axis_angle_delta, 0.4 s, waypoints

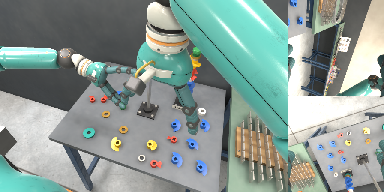R 355 -113 470, 0 0 -100, 0 100 0, 126, tips 0 -75 146, 12 74 147, -12 74 147. L 501 76 304, 18 -95 -24, 21 -20 96, 126, tips 0 75 145, 12 -74 147, -12 -74 147. Base. Camera 131 -217 763, 59 36 -72, 55 -83 3

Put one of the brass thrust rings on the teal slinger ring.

right position: 0.0 0.0 0.0
left position: 6.1 5.6 1.7; rotation: -0.44 0.36 0.82 35.2
